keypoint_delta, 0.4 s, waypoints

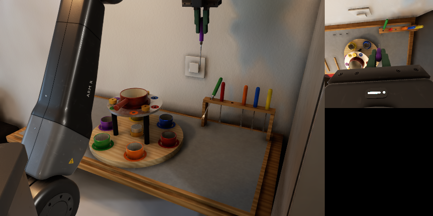R 126 120 856, 8 98 16, 89 0 -45, 13. Base. Camera 511, 0 42 91, 100 1 0

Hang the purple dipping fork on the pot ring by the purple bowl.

R355508491504500499496500503 B500500500
